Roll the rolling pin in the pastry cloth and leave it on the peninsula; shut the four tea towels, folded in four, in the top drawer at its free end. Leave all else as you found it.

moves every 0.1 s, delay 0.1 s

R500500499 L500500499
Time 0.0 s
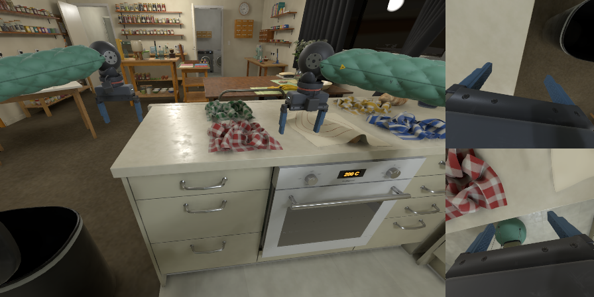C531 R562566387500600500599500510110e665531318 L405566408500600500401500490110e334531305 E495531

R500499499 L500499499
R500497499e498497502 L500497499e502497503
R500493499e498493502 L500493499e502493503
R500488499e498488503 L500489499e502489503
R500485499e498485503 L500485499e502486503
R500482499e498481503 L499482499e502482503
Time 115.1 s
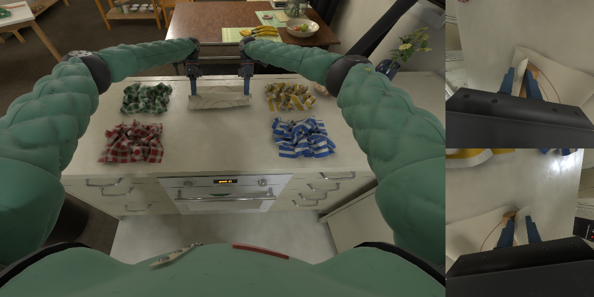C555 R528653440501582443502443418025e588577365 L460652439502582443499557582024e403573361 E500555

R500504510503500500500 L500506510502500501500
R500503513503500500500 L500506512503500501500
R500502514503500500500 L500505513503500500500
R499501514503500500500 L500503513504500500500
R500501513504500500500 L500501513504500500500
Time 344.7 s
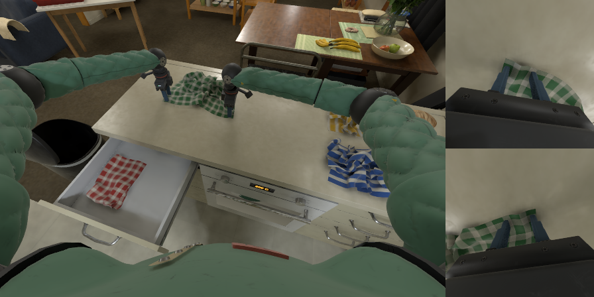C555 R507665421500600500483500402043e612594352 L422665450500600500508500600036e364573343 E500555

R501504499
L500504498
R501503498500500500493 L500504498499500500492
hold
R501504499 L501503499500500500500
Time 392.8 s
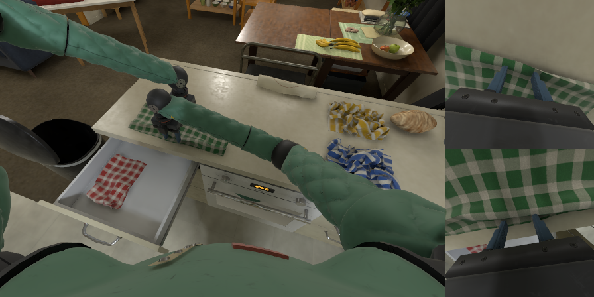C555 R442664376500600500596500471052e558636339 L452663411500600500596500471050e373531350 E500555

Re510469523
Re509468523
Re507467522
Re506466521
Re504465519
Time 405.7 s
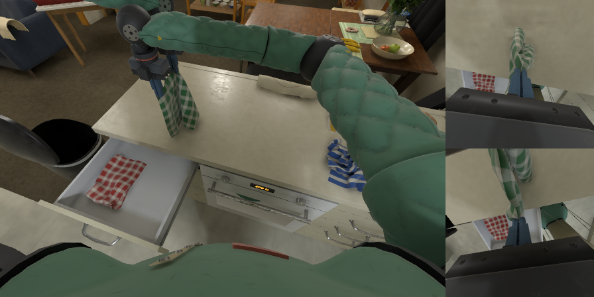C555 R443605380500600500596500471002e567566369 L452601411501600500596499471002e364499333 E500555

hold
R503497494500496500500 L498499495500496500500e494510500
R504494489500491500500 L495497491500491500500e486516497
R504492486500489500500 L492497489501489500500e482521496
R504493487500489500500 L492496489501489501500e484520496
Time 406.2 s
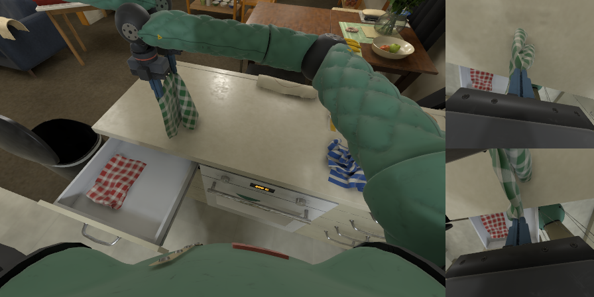C555 R443603377500600500598500479002e567565369 L450601409501600500598499479002e360501332 E500555

R505493487500489500500 L492498489500489501500e488513496
R505493488500490500500 L493497490500490500500
R505492487500490500500 L494496490500490500500
R505494486500489500500 L493497488500489500500
R504496487500488501500 L491498486500488500500
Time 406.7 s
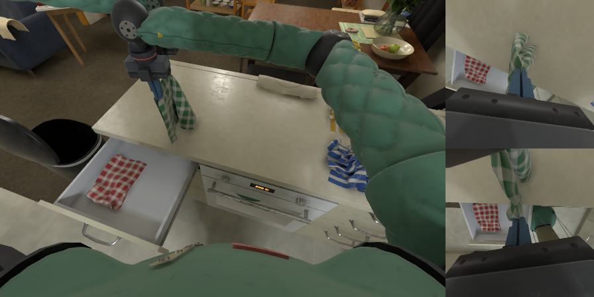C555 R445600371500600500600500498002e569563370 L446599404500600501600500498002e353506328 E500555

R503498486500487501500 L489499483500487500500
R503499486500486500500 L489499481500486500500
R503499486500486500500 L488499481500486500500e487506489
R503499487500486500500 L488499482499486501500e483514489
R503499487500486500500 L488499482499486501500
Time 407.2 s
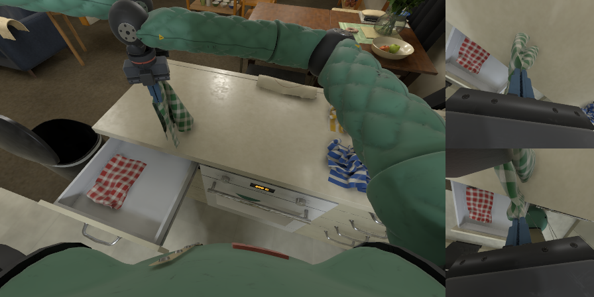C555 R447598364500600500597500525002e571562370 L439598394500600500597500525002e344508320 E500555

R503499486500486500500 L489499482500486500500
R504499486500486500500 L489499481500486500500
R504499486500487500500 L489499481500486500500
R504499486500486500500 L489499482500487500500
R503500487500486500500 L489499482500487500500e489500486
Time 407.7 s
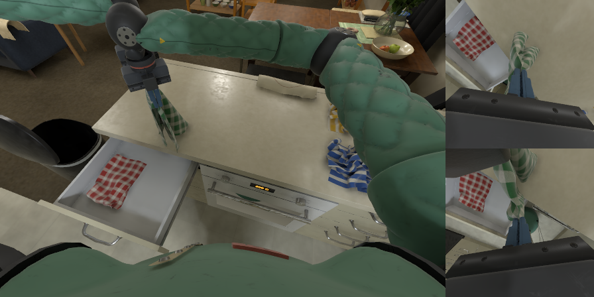C555 R448598358500600500587500549002e572562370 L432598385500600500587500549002e336510311 E500555

R503500487500486500500 L489499482500486500500e489501486
R501501488500487500500 L489500481500486500500e486511486
R499502490500488500500 L490503480500488500500e485520487
R498503492500488500500 L490504481500488501500e486517487
R499503492500488500500 L490503481500488500500e489509486
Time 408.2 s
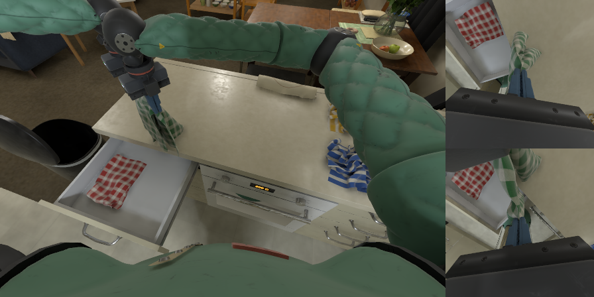C555 R448598353500600500575500566002e571562370 L427598377500600501575499566002e330513304 E500555

R499502491500487500500 L491502480499488500500e489505485
R499502491500487500500 L491502480499487500500
R499503491500488500500 L491502480500487501500
R499503492500488500500 L490503480500488501500
R498503492500488500500 L490503480500488500500
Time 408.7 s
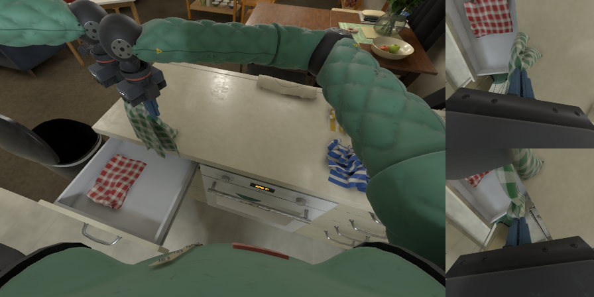C555 R447600349500600500556500583002e569562370 L421599366499600500556500583002e322518293 E500555

R498503492500487500500 L490503480500487500500
R499503491500487500500 L490503480500487500500e488515482
R499502491500488500500 L491503480500488500500e487521482
R499503492500488500500 L490503480500488500500
R498503492500488500500 L491502482500488500500
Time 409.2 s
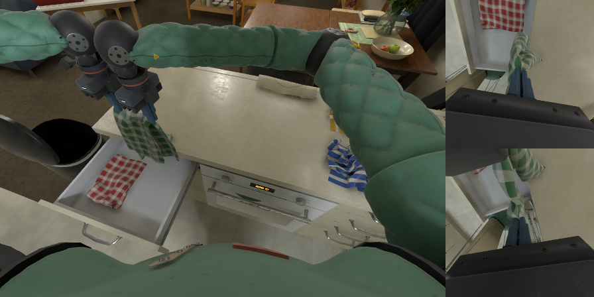C555 R445601345500600500536500593002e567563370 L415601356500600501536500593002e316526282 E500555

L495501488
R501500497
hold
hold
R501501499500499500500
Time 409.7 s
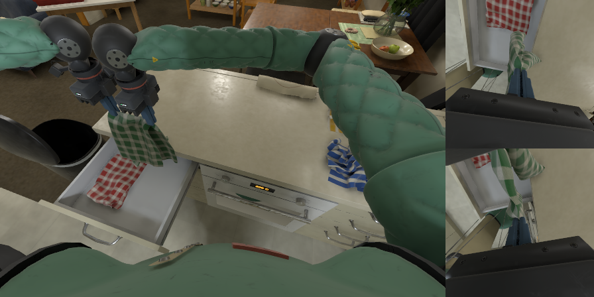C555 R445601344500600500530500595002e567563370 L414601354500600500531500595002e314528279 E500555

L501500499500499500500
R501500498
hold
hold
hold
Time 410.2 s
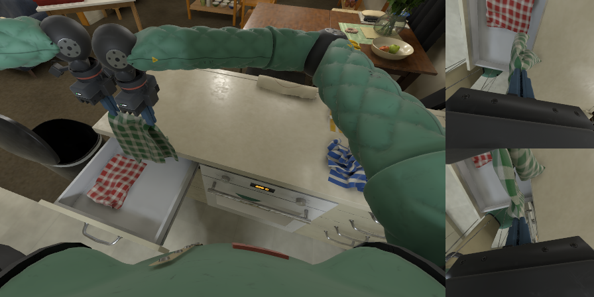C555 R445601344500600500530500596002e567563370 L414601354500600500530500595002e314528279 E500555

hold
hold
hold
hold
hold
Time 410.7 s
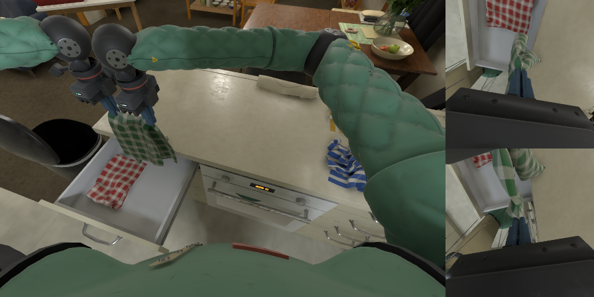C555 R445601344500600500530500596002e567563370 L414601354500600500530500595002e314528279 E500555

hold
hold
hold
hold
hold
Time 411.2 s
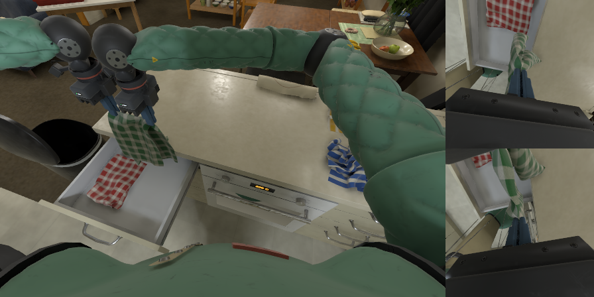C555 R445601344500600500530500596002e567563370 L414601354500600500530500595002e314528279 E500555

hold
hold
hold
hold
hold
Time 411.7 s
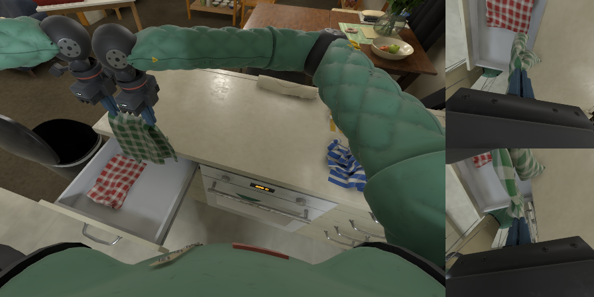C555 R445601344500600500530500596002e567563370 L414601354500600500530500595002e314528279 E500555

hold
hold
hold
hold
R502493502 L503493502
R504486506501501500500 L504486506500501500500
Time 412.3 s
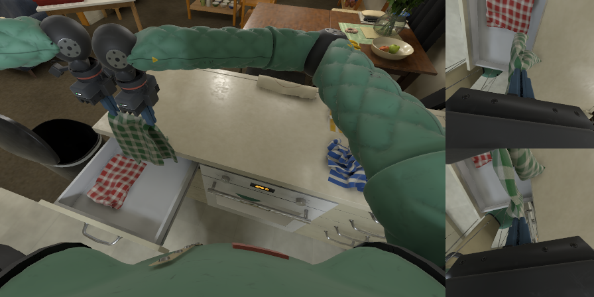C555 R445601344500600500530500596002e567562370 L414601354500600500530500595002e315528280 E500555

R505482508 L505482509
R505483507500501501500e505480501 L506482509
R505483507e506471501 L506482509500501501500e506488510
R506483509500501500500e507474500 L506484510e507487511
R510489517500502500500 L510490519500502500500e512487520
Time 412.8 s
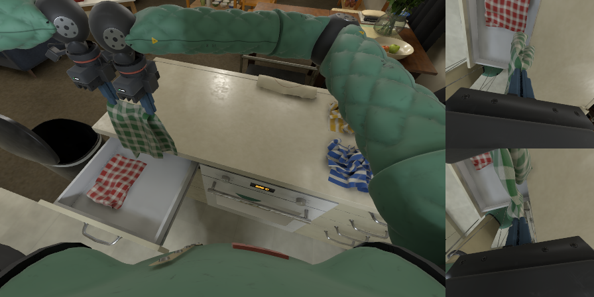C555 R447592348500600500531500595002e570551371 L416592359500600500531500595002e317522284 E500555

R513496526500503500500 L515496529500503500500e517488530
R516499532500504500500 L518499535500503500500e521487535
R517500533500504500500 L518500536500504500500
R516500531500504500500 L517500535500504500500
R515499530501504500500 L518499534501503500500
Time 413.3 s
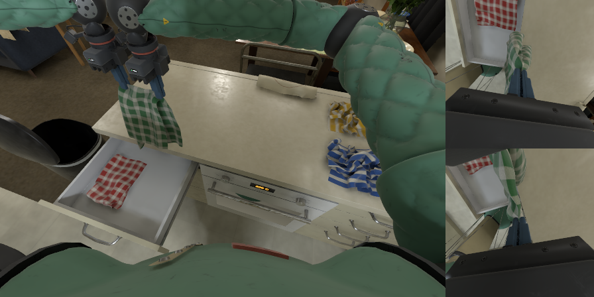C555 R452590362500600500536500593002e577550370 L422590373500600499536501593002e325517297 E500555

R516499530501503500500 L518499534501503500500e522493531
R516499530501503500500 L518499535501504500500e524492531
R516500531500504500500 L517500534501504500500e525493530
R516500532500504500500 L517500535501503500500
R516500531500503500500 L517499534500503500500
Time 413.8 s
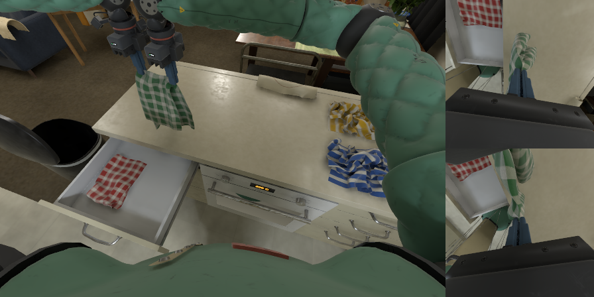C555 R460589378500600500542500591002e584550369 L431590392500600500542500591002e336513313 E500555

R516499531501503500500 L518499535500504500500
R516499530501504500500 L518499534501504500500e527501529
R516499531501504501500 L518499535501503500500e528500528
R516499531500504501500 L518499535501503500500e529499527
R516500530500503500500 L518500534501504500500e529501526
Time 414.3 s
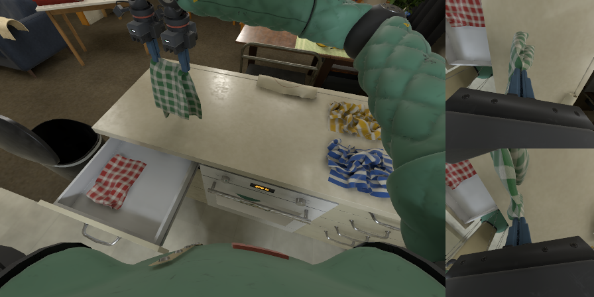C555 R467589395500600500548500588002e590549368 L439589411500600499548501588002e349512326 E500555

R516499530500503500500 L517499534501504500500
R516499531501504500500 L517499534500503500500
R516499532501504500500 L518500535500503500500
R514500528501503500500 L517501532501504500500e532505524
R510504518500502500500 L511504520e523504517
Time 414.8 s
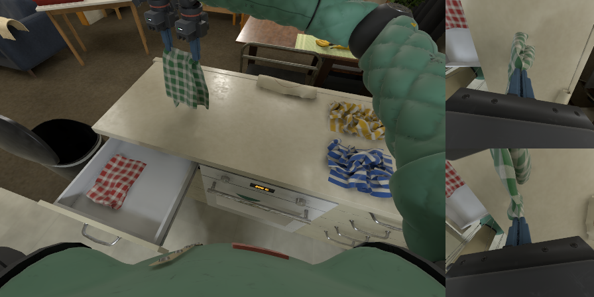C555 R476589414500600500554500584002e592548367 L448589432500600499554501584002e365513341 E500555

R504508505 L504507505
R500510498 L500509498
R500510497501500500500 L500510498
R501511499 L501510499
R502511500 L501511499
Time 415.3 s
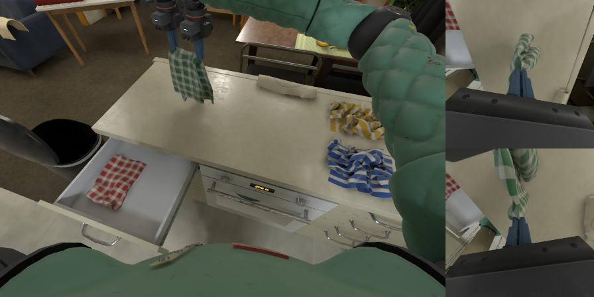C555 R477592417500600500555500583002e592550367 L450593435500600500555500583002e367515342 E500555

R501511499 L501511499
R501511498 L501511498
R500512497 L500511497
R499511496 L499510496
L500507496
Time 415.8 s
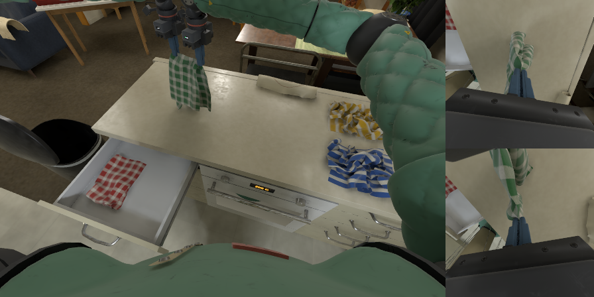C555 R477598417500600500555500583002e592553366 L449599435500600500555500583002e366518342 E500555

hold
hold
hold
R501501498
hold
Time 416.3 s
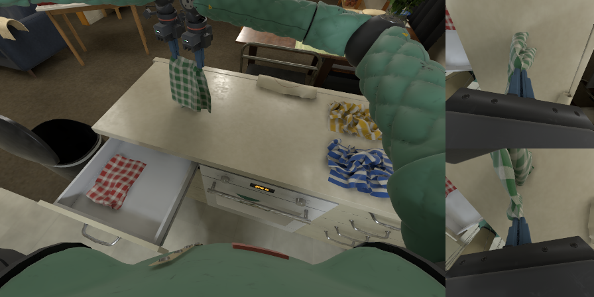C555 R476600416500600500555500583002e592554366 L449600434500600500555500583002e366519342 E500555

R501501498
hold
hold
hold
R501505497 L501504497e506500504
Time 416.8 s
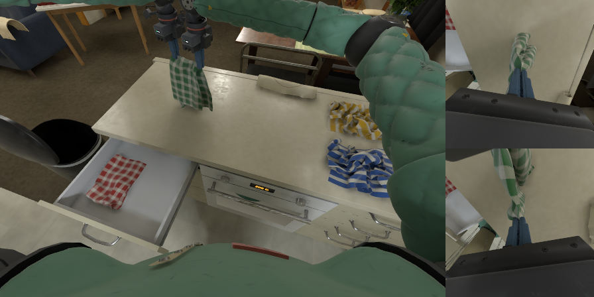C555 R476600416500600500555500583002e592554366 L449600434500600500555500583002e366519342 E500555

R501509495500501500500 L500508495500501501500e504502503
R500512494 L499510494
R498512494 L498512493
R495515490 L495515490
R492518486 L492518486
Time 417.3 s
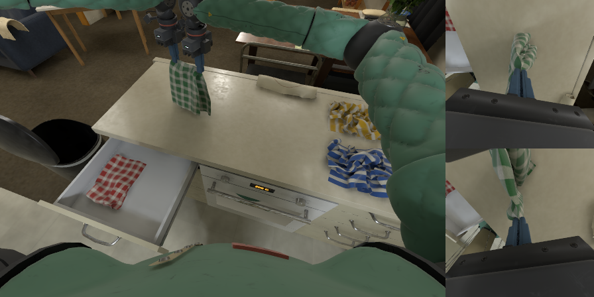C555 R476605414500600500556500583002e592557366 L448604433499600500556501583002e365520342 E500555

R491519484 L491518484
R490519483 L490518483e490509495
R491519483 L490518483e491507495
R491519484 L490518484e491508495
R491519484 L491519483e492509496
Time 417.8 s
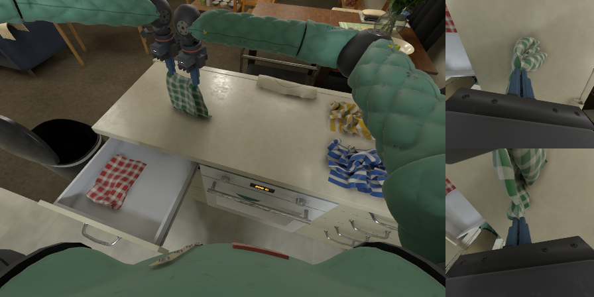C555 R471614407500600500556500583002e590562367 L443614425499600500556500583002e359523338 E500555

R490519483 L491520483e492509496
R490519483 L490519483
R490519483 L490519484
R491519484 L490519484
R491519484 L490519483
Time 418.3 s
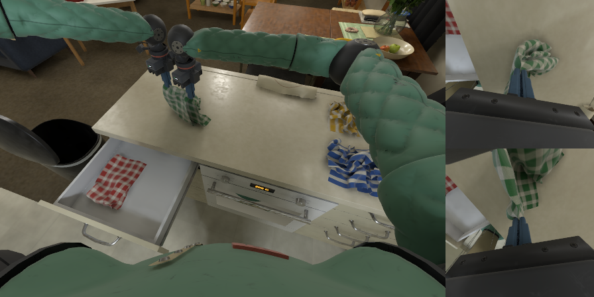C555 R465625398500600500556500583002e587569367 L437625416499600500556500583002e351528333 E500555

R491519483 L491518483
R491519483 L491518484e493507495
R491519484 L491519484e493507495
R490519484 L490519484e493508495
R490519484 L490519483
